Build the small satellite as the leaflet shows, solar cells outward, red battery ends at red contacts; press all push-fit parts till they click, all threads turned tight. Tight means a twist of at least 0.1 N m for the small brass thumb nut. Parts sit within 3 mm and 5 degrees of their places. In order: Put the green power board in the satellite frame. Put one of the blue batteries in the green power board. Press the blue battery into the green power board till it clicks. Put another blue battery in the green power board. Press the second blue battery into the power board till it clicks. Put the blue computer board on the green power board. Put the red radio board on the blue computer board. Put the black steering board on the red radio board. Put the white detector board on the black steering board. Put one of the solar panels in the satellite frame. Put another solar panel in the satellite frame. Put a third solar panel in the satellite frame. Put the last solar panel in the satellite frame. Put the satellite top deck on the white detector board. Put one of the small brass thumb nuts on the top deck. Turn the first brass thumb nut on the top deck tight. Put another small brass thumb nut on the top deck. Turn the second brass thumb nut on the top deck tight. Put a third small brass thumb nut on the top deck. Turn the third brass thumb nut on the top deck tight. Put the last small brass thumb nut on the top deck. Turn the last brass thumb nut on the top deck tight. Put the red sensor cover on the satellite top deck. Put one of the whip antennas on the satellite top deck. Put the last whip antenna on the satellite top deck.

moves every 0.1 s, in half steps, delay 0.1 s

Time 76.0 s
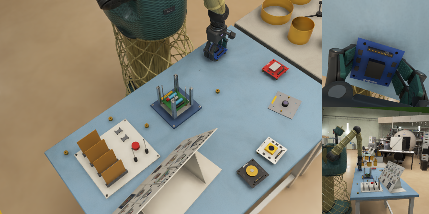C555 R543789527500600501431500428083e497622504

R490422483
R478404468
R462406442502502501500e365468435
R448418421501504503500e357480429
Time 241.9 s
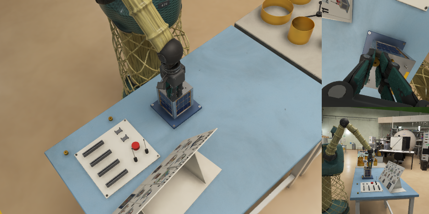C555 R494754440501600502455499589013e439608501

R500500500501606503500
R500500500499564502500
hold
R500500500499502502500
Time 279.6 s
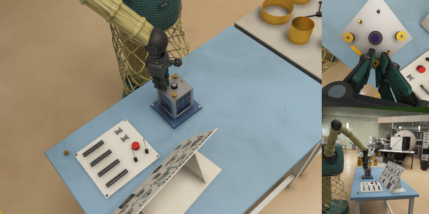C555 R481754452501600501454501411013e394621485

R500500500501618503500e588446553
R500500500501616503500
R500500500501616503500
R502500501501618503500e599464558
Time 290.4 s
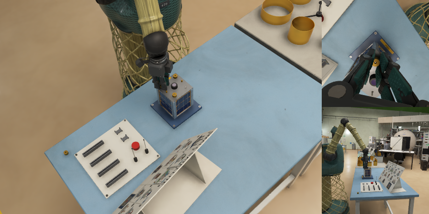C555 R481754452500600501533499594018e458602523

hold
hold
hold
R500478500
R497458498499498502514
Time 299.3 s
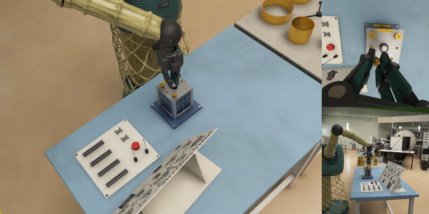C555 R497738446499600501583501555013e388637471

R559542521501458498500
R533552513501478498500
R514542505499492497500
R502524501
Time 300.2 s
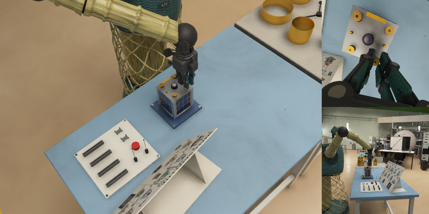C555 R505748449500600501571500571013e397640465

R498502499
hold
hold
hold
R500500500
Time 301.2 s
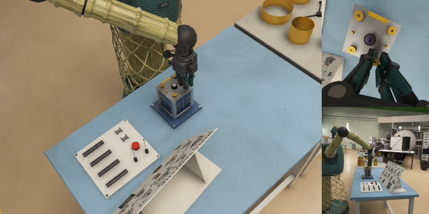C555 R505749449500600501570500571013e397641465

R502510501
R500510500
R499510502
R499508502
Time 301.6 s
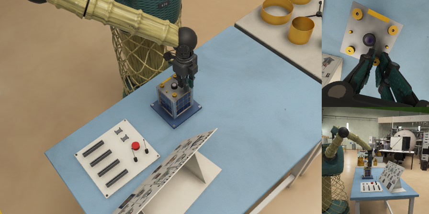C555 R505752449500600501570500572013e398642464

hold
hold
R500492500500500500510e496504499
R500484500500500500508
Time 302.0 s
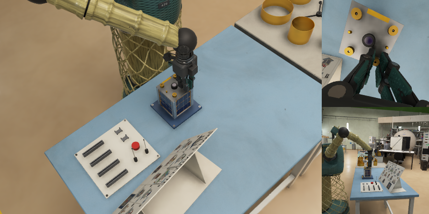C555 R505752449500600501570499572019e398642464

R500486500
R502496501499502502500
R502512501
R500522500500500500479
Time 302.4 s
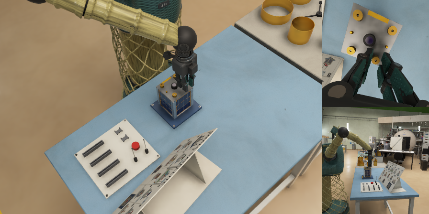C555 R505751449499600500570500571021e398642464

R500518500
hold
hold
R500508500500508500500
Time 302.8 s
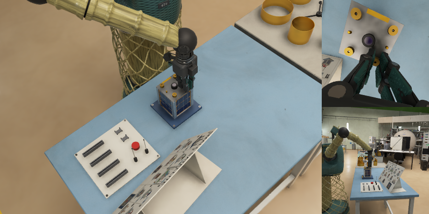C555 R505753449500600500570500571013e398642464

R498508499500546500500
R500508500500588500500e526466522
R500508500501608503500e536456529
R500508500501612503500
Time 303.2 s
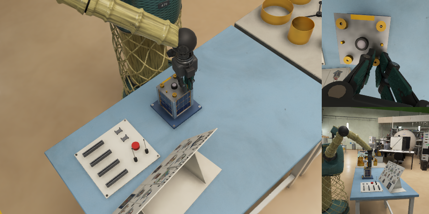C555 R505753449500600500594500535013e400638466

R500508500499612502500
R500508500499612502500
R500508500501612503500
R500508500501612503500e562450547
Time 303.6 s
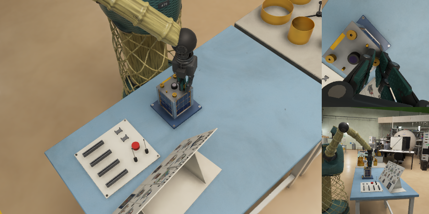C555 R505753449500600501589500454013e410627475

R500508500499612502500e567452551
R500508500499614502500
R498508499501614503500
R500508500501612503500
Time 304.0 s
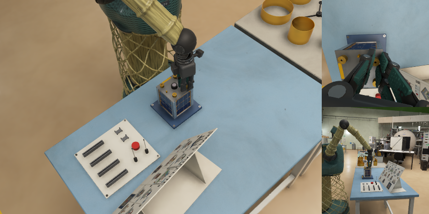C555 R505753449501600501515501401013e426614489

R500508500499612504500
R500508500499612504500
R500508500499612502500
R498508499499612502500
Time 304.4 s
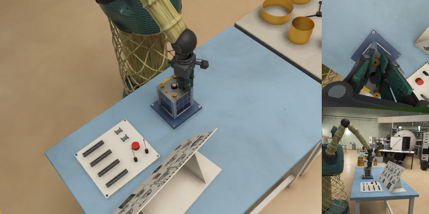C555 R505753449501600501438501422013e443607503

R498508499501612503500
R498508499499612504500
R500508500499612504500
R498508499498612503500e588506555
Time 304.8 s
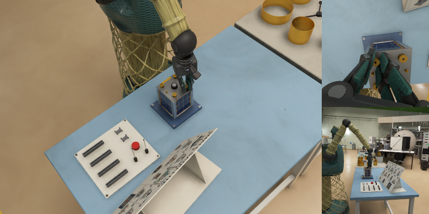C555 R505753449500600501400500493013e460606515

R498508499499612502500e587512554
R498508499499612502500e591518555
R498508499501608503500e578520546
R498508499501602503500e550516527
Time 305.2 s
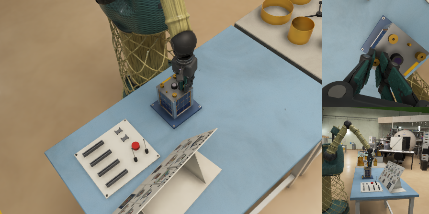C555 R505753449501600501421500561013e473607524

R498508499501598503500e522508507
R498508499499598502500e502502494
R498508499499580502500e504502498
R498508499499542502500e509504501
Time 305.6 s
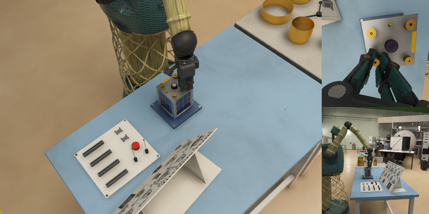C555 R505753449500600501486499599013e478608527

Re508504498
hold
hold
R498494499500500500510e488496497
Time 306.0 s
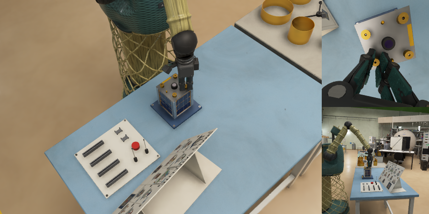C555 R505753449500600500491500600013e478608528

R500484500500492500508e467488492
R498482499500454500500e442482475
R499490502500412500500e424484455
R500498500500394500500e417490444
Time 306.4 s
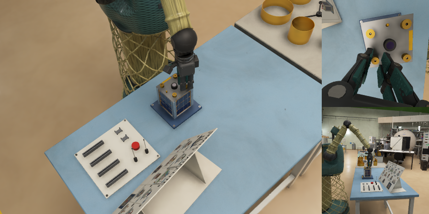C555 R505750449500600500459499591021e467605522

R501502498500390500500
R500500500500390500500
R501498503500390500500
R501500503500390500500e415512437
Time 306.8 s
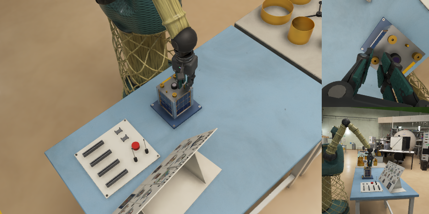C555 R505750449500600500409500540021e454605513

R500502500500390500500
R499500497501390498500
R500498500503390499500
R502500501500390500500
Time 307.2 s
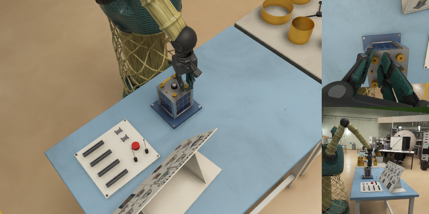C555 R505750448500600501409500459021e436608500

R502500501500390500500e426538438
R502500501500390500500
R500500500500390500500
R500502500500390500500e433554442
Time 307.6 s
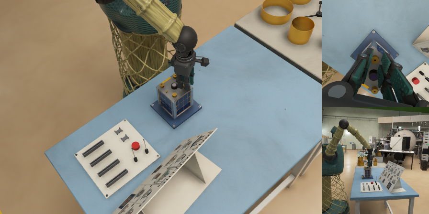C555 R505750449499600500479500402021e417618484

R502500501501390498500
R500500500501390498500
R500500500500390500500
R501500503500390500500e457556453
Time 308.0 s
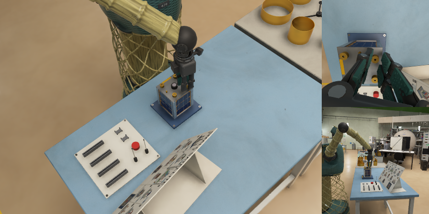C555 R505750448500600500549500413021e407628475

R503500502500390500500
R500502500500390500500
R500502500500390500500e468554466
R501500503501390498500
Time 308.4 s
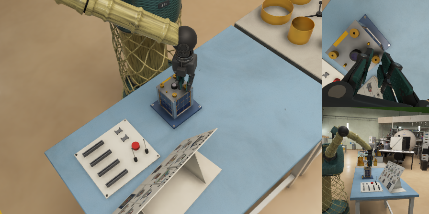C555 R505751449499600500599501488021e397642464

R500500500503390499500
R500500500500392500500e481544475
R502502501500398500500
R501512503500434500500e497516491
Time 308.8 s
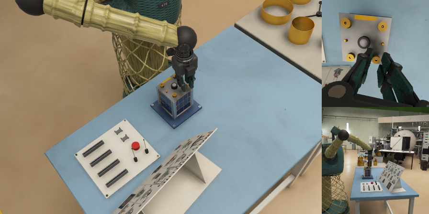C555 R505751449500600500583500555021e393649460

R500522500500474500479e508502498
R502516501
R502506501
hold
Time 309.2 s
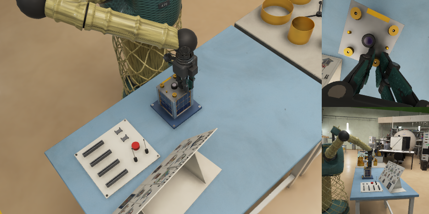C555 R505753449500600501570500571013e394651459

R500502500500506500500
R500502500500542500500
R500502500500582500500
R500502500499604502500e521460522
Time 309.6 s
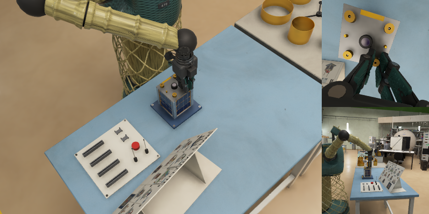C555 R505753449500600501588499547013e395648461

R500502500499610502500
R498502499500612500500
R498502499499612502500e533450530
R500502500501612503500
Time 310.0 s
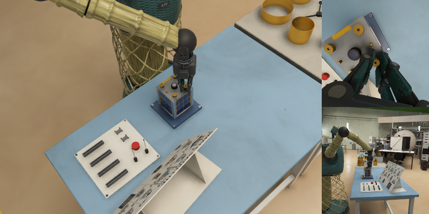C555 R505753449500600500595500468013e401638466

R500502500501612503500
R500502500499612502500
R500502500499612502500e552446545
R500502500501612503500
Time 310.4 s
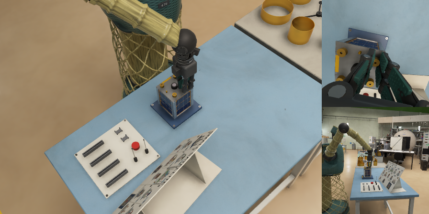C555 R505753449500600501549500413013e408629473

R500502500501610503500
R500502500501610503500
R500502500499612502500e571454558
R500502500501612503500
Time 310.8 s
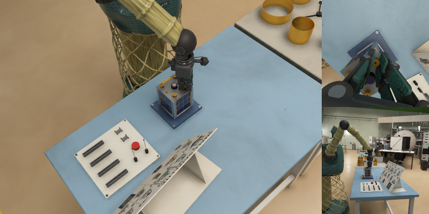C555 R505753449501600501468501405013e420618484

R500502500501610503500
R500502500499610504500
R500502500499610504500e585472563
R500502500498610503500
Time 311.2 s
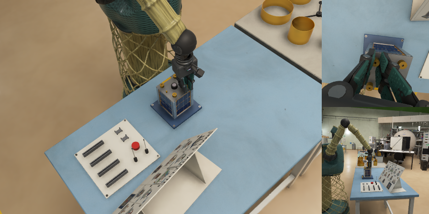C555 R505753449500600501405501470013e439609500

R500502500499610502500
R500502500499610502500
R500502500499610504500e588494560
R500502500499612504500
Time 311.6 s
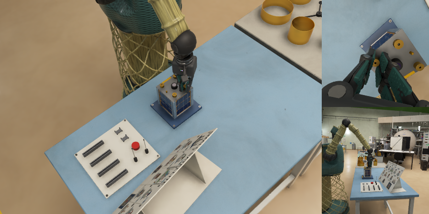C555 R505753449501600501409500541013e452606509

R500502500501612503500
R500502500499610502500
R500502500499606504500
R500502500499572504500
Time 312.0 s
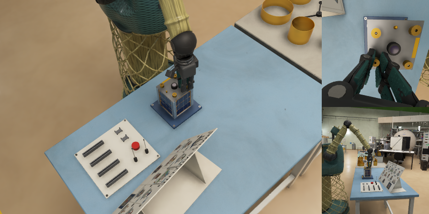C555 R505753449501600501478499598013e474608525

R500502500499530502500
hold
hold
R500490500500498500510e487494498
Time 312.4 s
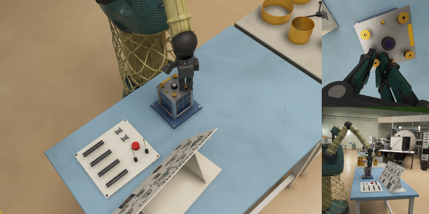C555 R505753449500600501492499600013e478609527

R500480500500492500508e471486497
R497482501500452500500e449482479
R499494502500410500500e428484456
R501500498500392500500
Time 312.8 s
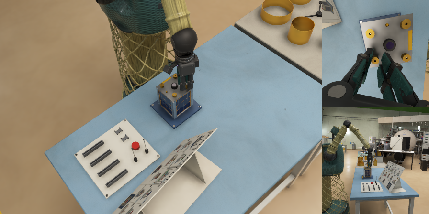C555 R505751449500600501468499595021e472606525

R501500498500390500500
R501500503500390500500e414500441
R501500503501390498500
R500500500501390498500
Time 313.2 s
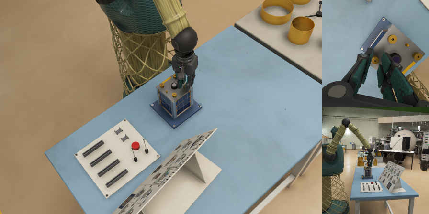C555 R505751449500600500405499530021e450605510

R501500498500390500500
R502498501500390500500
R502498501500390500500e419528435
R500500500500390500500
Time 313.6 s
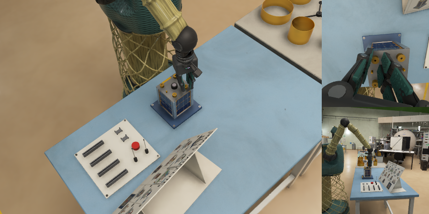C555 R505750449499600500413500450021e433609497

R498502499501390498500
R500500500501390498500
R501500503500390500500e431548438
R502500501500390500500
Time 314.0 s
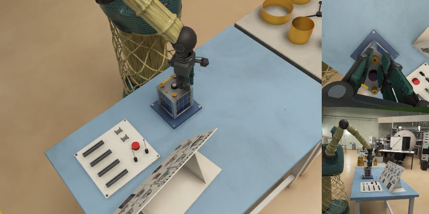C555 R505751449500600501469500405021e421616487

R500500500500390500500
R500500500500390500500e445556450
R501500503500390500500
R500500500500390500500
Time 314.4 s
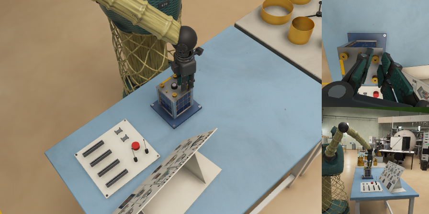C555 R505751449499600500558500419021e405630473

R502500501500390500500e459556457
R502500501500390500500
R500502500503390499500
R500502500503390499500e473552469
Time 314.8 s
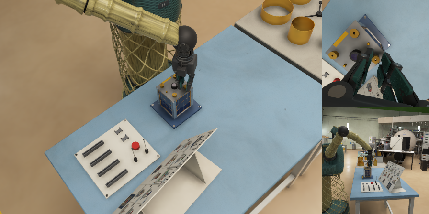C555 R505751449499600500597501478021e399639466

R502500501500390500500
R502500501500392500500e479546474
R501500503500398500500
R500512500500434500500
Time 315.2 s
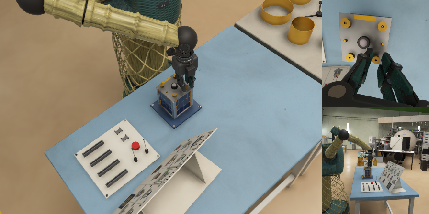C555 R505751449499600501578500563021e393651459

R500522500500476500479
R502518501
R502508501500500500500
R498506499
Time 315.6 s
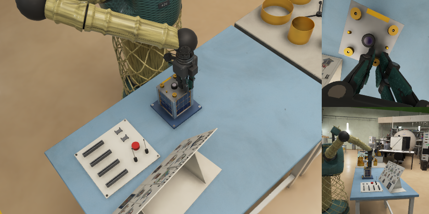C555 R505753449499600500570500571013e393653458

R498506499500506500500
R498506499500542500500e504492505
R498506499500582500500
R500506500500604500500e518462520
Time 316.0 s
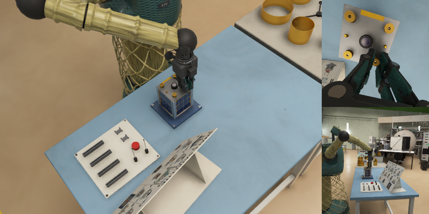C555 R505753449500600501588500548013e394650459

R500506500499610502500
R500506500501612503500e529454525
R498506499501614503500
R498506499499614502500e535450531
